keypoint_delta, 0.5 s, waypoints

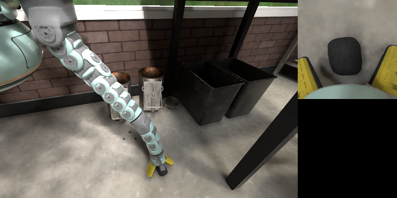R 74 700 335, 24 94 -24, -90 12 -43, 84. Camera 719, 1 60 80, 100 -2 0

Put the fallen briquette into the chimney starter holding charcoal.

R501499502446507474556493526
